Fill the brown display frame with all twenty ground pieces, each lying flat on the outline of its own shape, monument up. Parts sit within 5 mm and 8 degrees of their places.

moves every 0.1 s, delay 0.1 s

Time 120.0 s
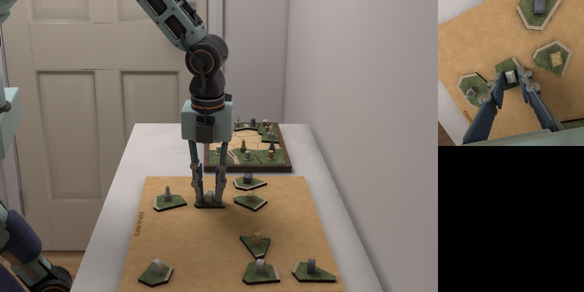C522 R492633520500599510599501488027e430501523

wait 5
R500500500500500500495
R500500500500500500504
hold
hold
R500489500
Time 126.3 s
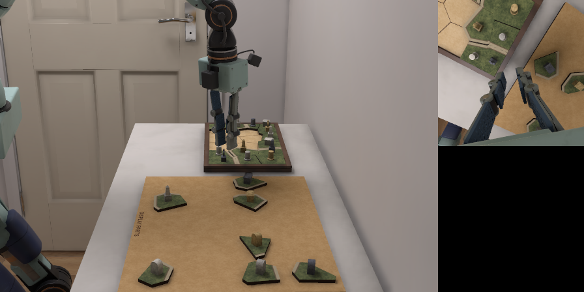C522 R497620555503600503581499441023e427493547

R463500448497463502500
R464500449497463501500
R465501451498464501500
R468502455498467501500
R475505466498475501500e489496486
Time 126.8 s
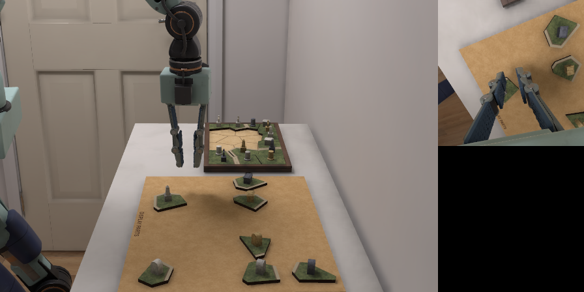C522 R477620528500600501600500504023e416487532

R484509478499483501500e496500492
R491509488499491501500e501502494
R497505495499496500500e501501497
Re501500500
hold
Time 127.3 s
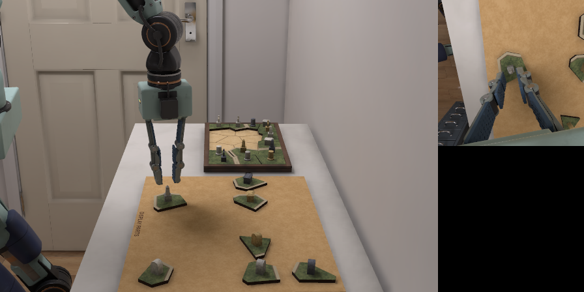C522 R471623519499600500596501527023e415487529

hold
R500509500500501500503
R500518500501501500503
R501522500501500500503
R501520500500500500500
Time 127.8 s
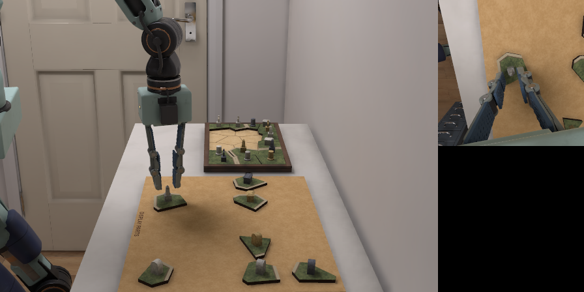C522 R471627519499600500597501526026e417489528

R500512501
R500504501
hold
hold
R500500500500500500484
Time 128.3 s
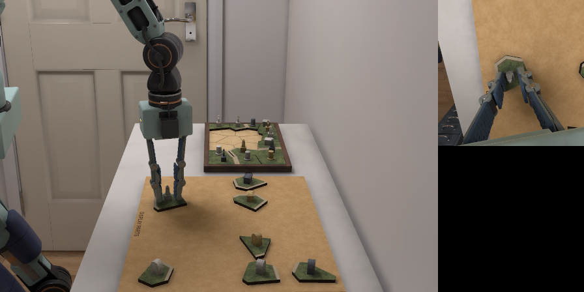C522 R471633520499600500597501526026e421491527

hold
hold
hold
hold
R500500500500500500496
R500500500500500500504
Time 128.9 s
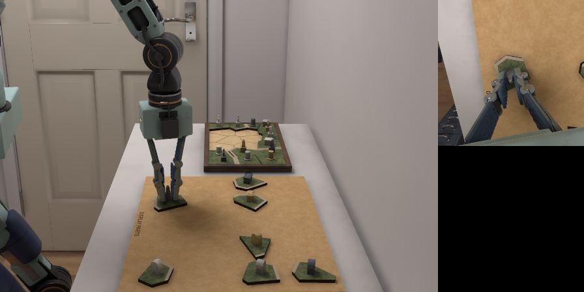C522 R471633520499600500597501526014e421491527

hold
hold
R501489503500502500500
R503477508500506500500
R507470520500515500500
R511470534500525500500
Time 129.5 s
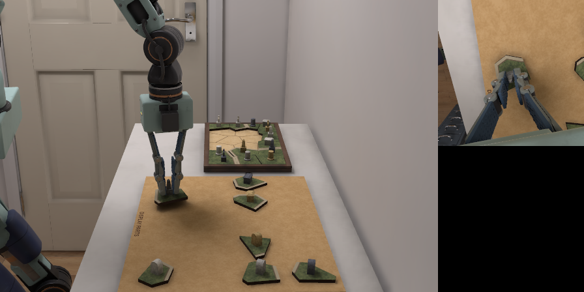C522 R472627522500600500598500519013e417488531

R516481548500535501500
R519493556500542501500
R521500560500546500500
R521501561500547500500
R520500560500546500500
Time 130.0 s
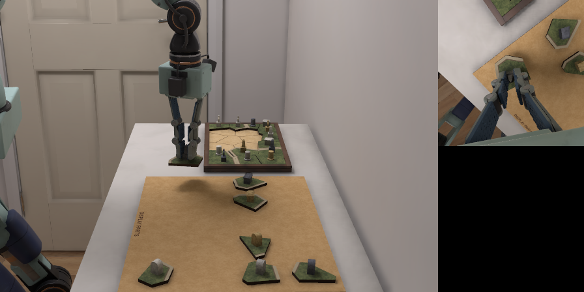C522 R482620549499600499586500450013e421489550

R520500560500546499500
R521500560500546499500
R520500559501546499500
R519500557501544499500
R518502553500541499500
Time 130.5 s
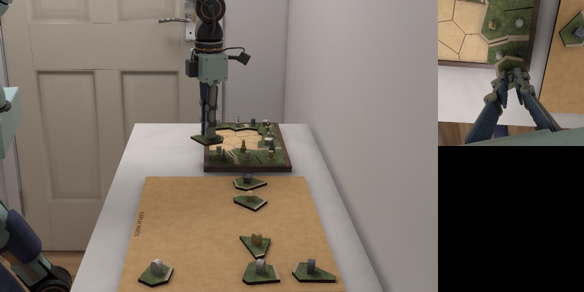C522 R493620581499600499518499402013e426497572

R514508540500531500500
R509516527501521500500
R505521512501511499500
R502522503
R500514500
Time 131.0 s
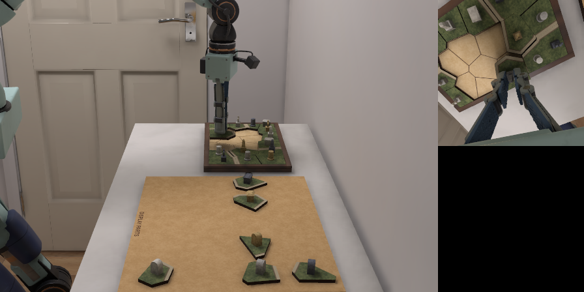C522 R499627597499600499476498403013e431506582

hold
hold
R500500500
R500501500
R500503500
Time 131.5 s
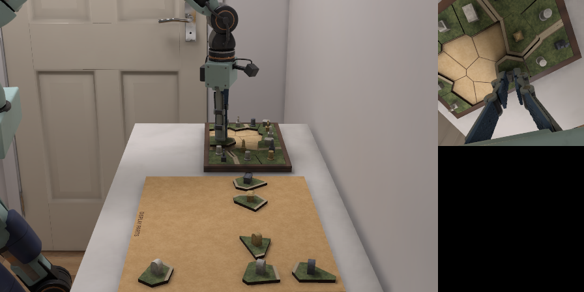C522 R499629597499600499476499403013e431507582

R499505499
R499505499
R500504500
R500504499
R499503498
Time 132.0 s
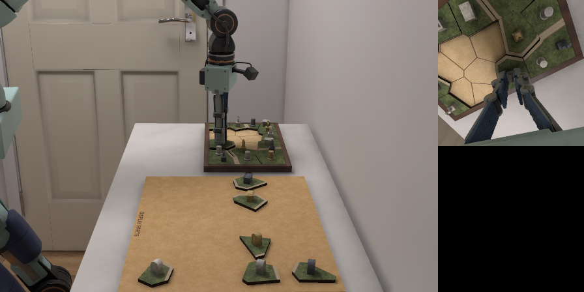C522 R499632597499600499476499403013e432508582

R498503498
R499502499
R500502500
hold
hold
R500501500500500500510
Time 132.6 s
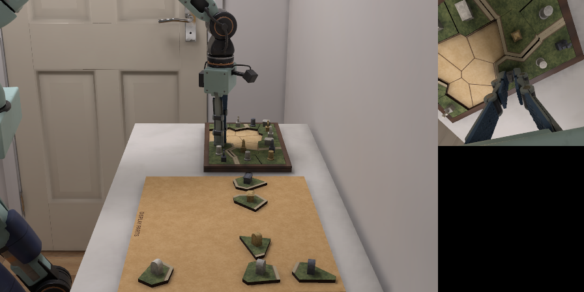C522 R498633596500600499476499403013e432508582

R500501500500500500507
hold
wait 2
R500499500
R500493500
R500483500e493493501
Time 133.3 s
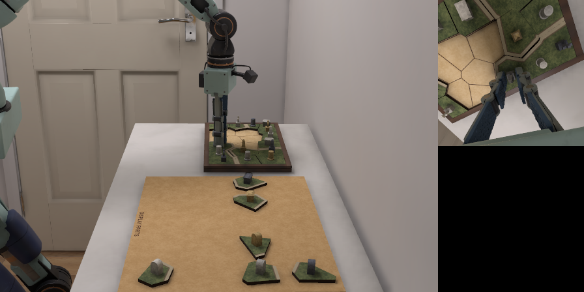C522 R498632596499600499476499403021e432507582

R501475496500497500500
R503470490500492500500
R507476477500482500500
R511488462500471500500
R515497449500462501500
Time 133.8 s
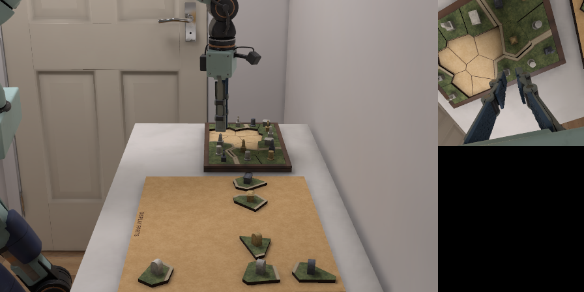C522 R500620590500600499495499400021e429501574

R516500443500456501500
R517500441501454500500
R516500441501454500500
R516501443500455500500
R515502448500459500500
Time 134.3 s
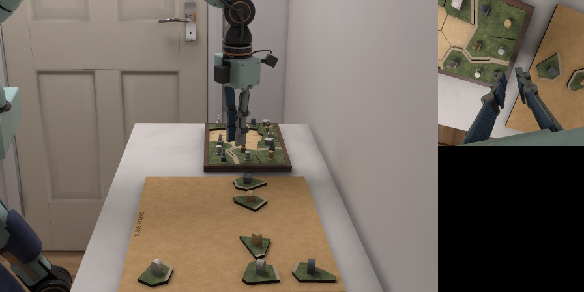C522 R508620559499600500570501429021e436503552

R512504457500466499500
R508509471500477499500
R504510485499487499500
R502505495499495500500
R500501499
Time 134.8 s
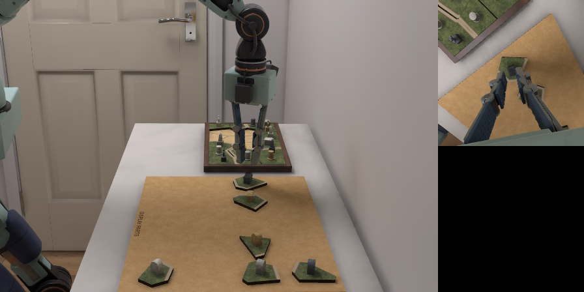C522 R513623542499600500594501467021e440507542

hold
hold
R500509500500500500506
R500519500
R500523500
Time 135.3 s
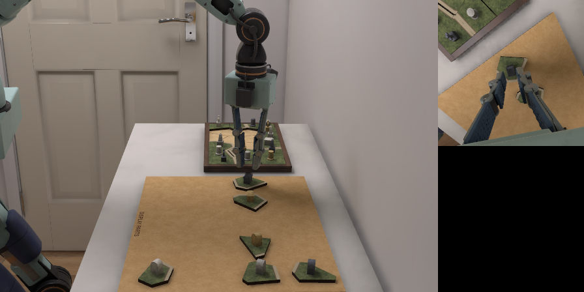C522 R513627542499600500595501468027e441508542

R500521500
R500513500
hold
hold
hold
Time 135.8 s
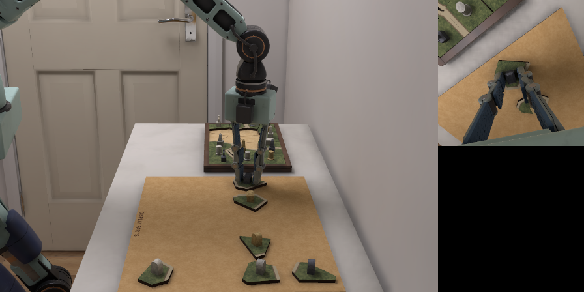C522 R513633542499600500595501468027e443511542

R500500500500500499484
hold
hold
hold
hold
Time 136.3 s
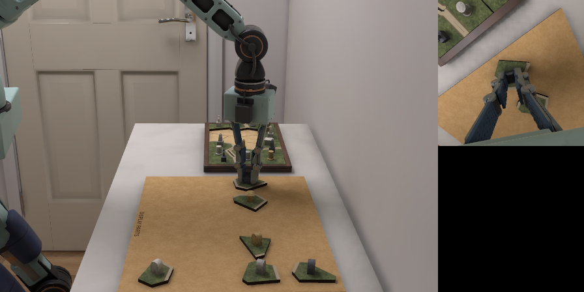C522 R513633542500600500595500468015e443511542

R500500500500500500495
R500500500500500500504
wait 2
R500489500
R500476502500501500500
R500464511500505500500
R501462523500511501500
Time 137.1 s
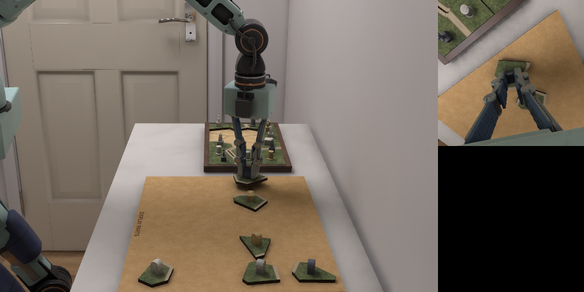C522 R513626543500600500594500466015e439506543

R502474540500519501500
R502489555500525500500
R502498565499529500500
R502500568499531500500
R502501570500532500500
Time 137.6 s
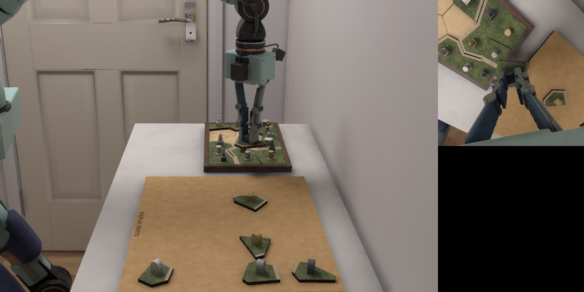C522 R514617569499600499572500430015e438506561

R502503565501531500500
R502513555501526499500
R501525542500520499500
R501530525500512499500
R501526511501506500500e505515511
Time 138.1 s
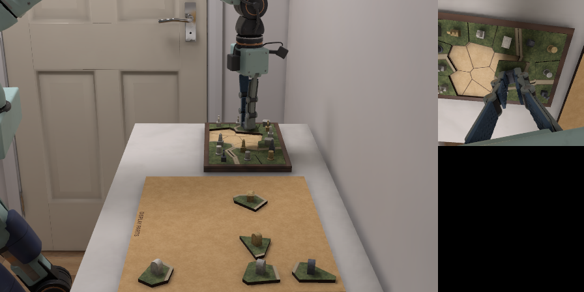C522 R515624598500600498533498405015e440516578

R500515502
hold
hold
hold
R500502500
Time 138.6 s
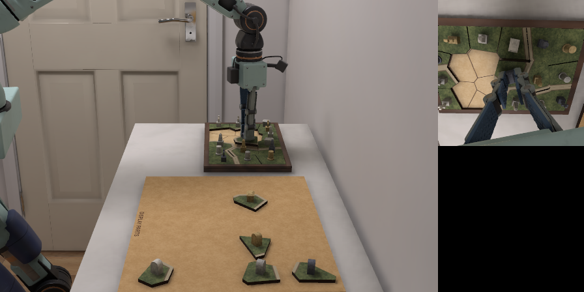C522 R515630599500600499530499404015e441518579

R500505500
R500506500
R501504500
R500503499
R500503498
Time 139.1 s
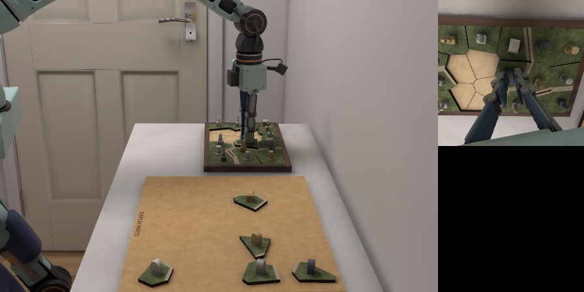C522 R516632599500600499530499405015e442520579

R500503498
R500503499
hold
hold
R500500500500500500510
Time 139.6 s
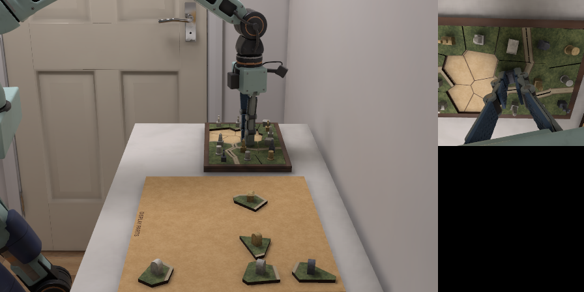C522 R516633599500600499530499405015e442520579

R500500500500500500507
hold
hold
hold
hold
R500498500
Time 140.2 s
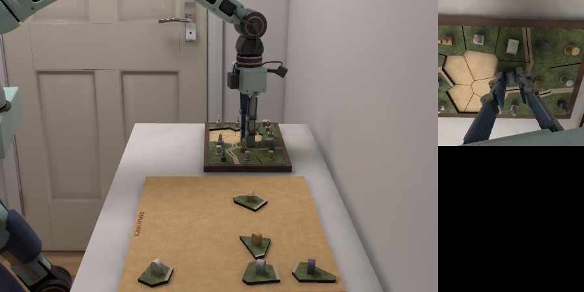C522 R516633599500600499530499405022e442520579

R500489500
R500479499
R500471496500501499500
R500470490500504500500
R500481476500511500500
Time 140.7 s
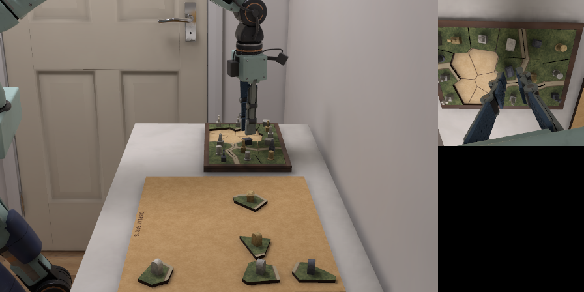C522 R516622597500600499527499404022e439514577

R500494460500518500500
R500500445500525500500
R501499437501529500500
R500500432501530500500
R500500431500530500500
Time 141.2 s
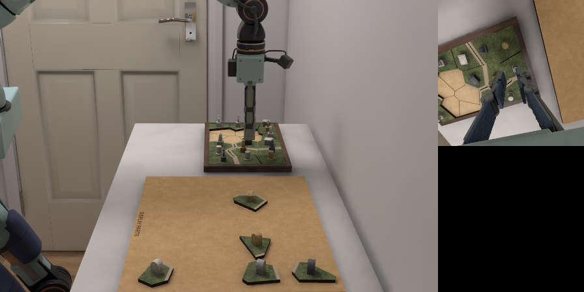C522 R515620572500600500487500401022e438509569

R500500432500531500500
R501500432500531500500
R500500431500531500500
R500501432500530500500
R500501434500530501500
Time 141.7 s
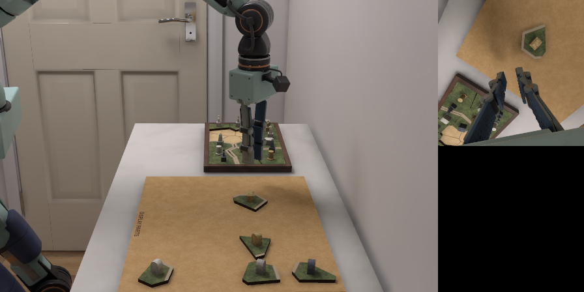C522 R515620531501600500431500428022e441508553

R500501433499530501500
R500500431499530500500
R499500432500530499500
R499500433500530500500e510520472
R500500434500530500500
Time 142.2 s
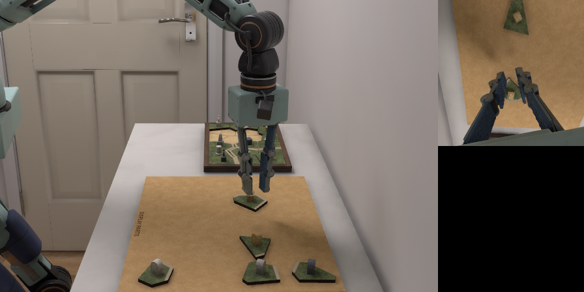C522 R515620495500600500403500477022e446517537

R501500434499530500500
R500500433499530500500
R499502438500528500500
R499503444500525499500
R500507459499518499500
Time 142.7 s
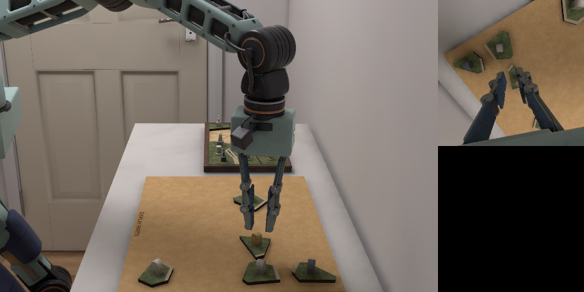C522 R514621461499600500405499530022e448534515

R501510476499511499500
R501508490
R500503496500502500500
hold
hold
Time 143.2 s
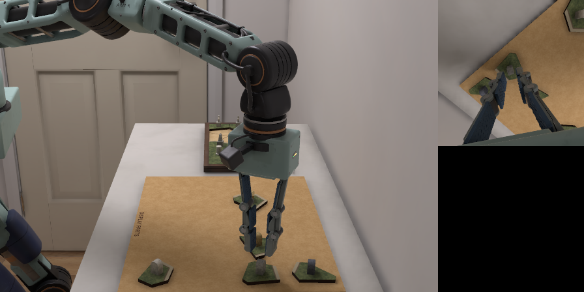C522 R514624454499600500408499540022e448541509

hold
hold
R501508500499498500500
R502517500500497500500
R502522500500498500500
